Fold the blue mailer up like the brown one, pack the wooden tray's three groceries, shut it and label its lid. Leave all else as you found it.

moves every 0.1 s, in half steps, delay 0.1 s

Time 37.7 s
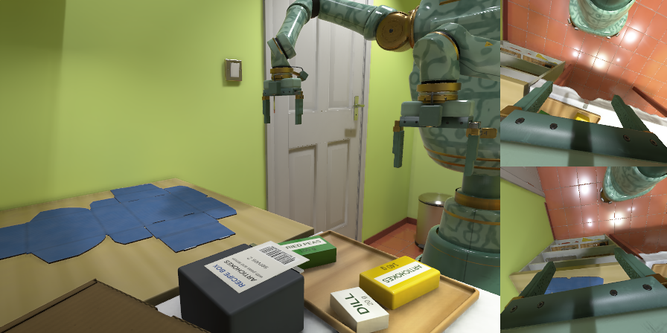C512 R525519489501600500573499432110e555419537 L588536396500600500573500431110e653497368

hold
B501498499
B505493495
R500500500 B511486491
B516478486
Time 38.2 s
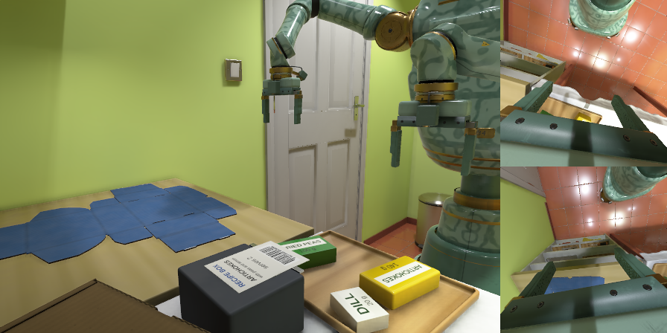C512 R523518491501600500572500431110e553419539 L584536398499600500572500430110e648497368

B520472483
B524467479
L500498502 B526464477
B527462475
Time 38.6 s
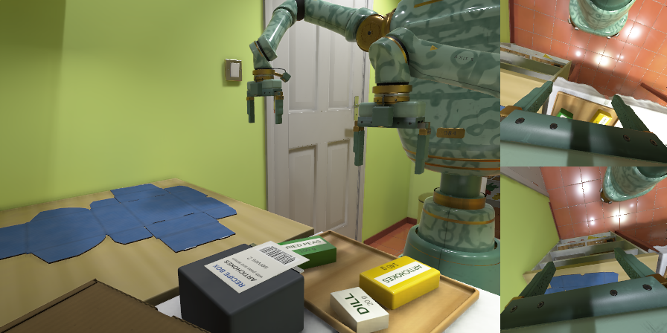C512 R508519502501600500568499427110e541419548 L564536405500600500568500426110e626497372

B528461475
B528461475
B526464477
B523468479
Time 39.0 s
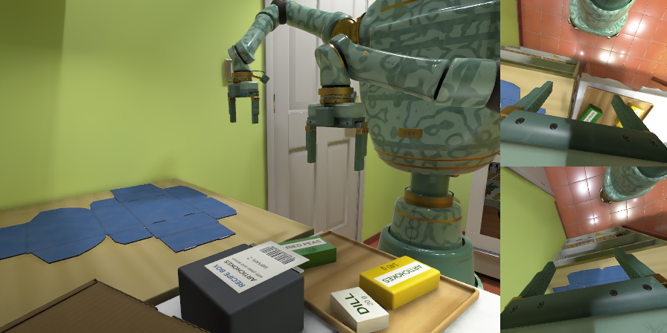C512 R491519516501600500562499422110e528419559 L540536415500600500562500422110e600497378

B519473483
B516478486
B511485491
R502498500 B506492495
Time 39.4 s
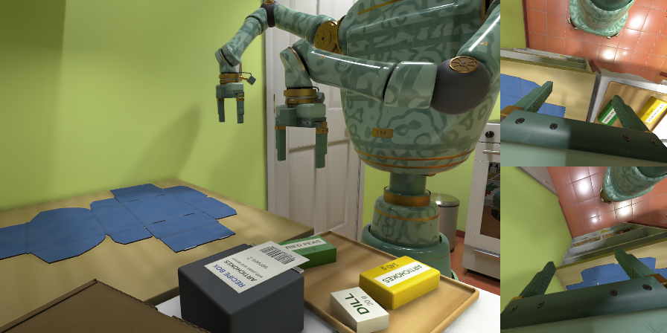C512 R482519525501600500559499419110e521419567 L526536422500600500559500419110e585497382

hold
hold
B501499499
B502497498
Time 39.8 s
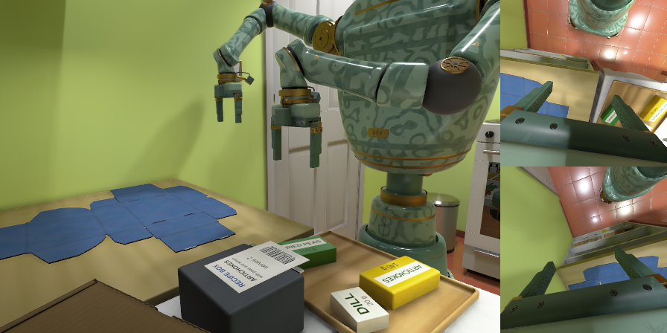C512 R482519525501600500559499419110e520419567 L526536423500600500558500419110e584497382

B503496498
B503496497
B504495497
B504494496
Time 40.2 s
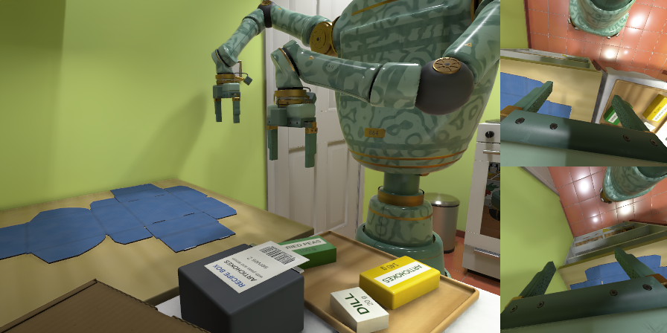C512 R480519527501600500558499419110e519419569 L523536424500600500558500418110e581497383

B505493496
B505493495
B506493495
B506492495
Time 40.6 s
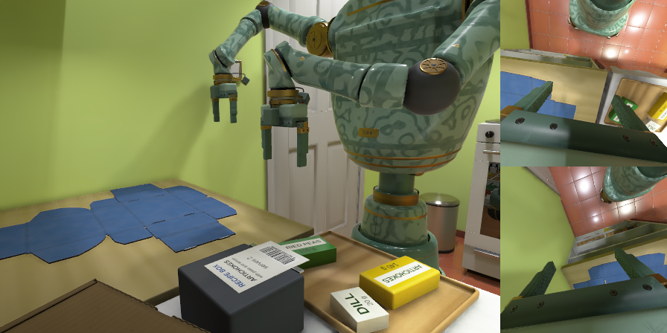C512 R477519530501600500557499418110e517419571 L519536426500600500557500418110e576497385

B506492495
B506492495
B507491494
B507491494
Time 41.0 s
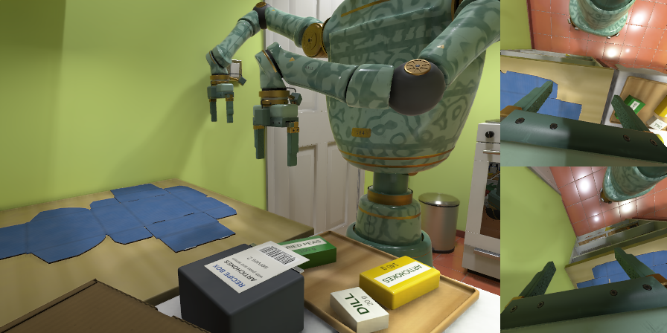C512 R474519533501600500556499417110e514419574 L514536429500600500555500417110e571497387

B506491494
B506491494
B506491495
B507491495
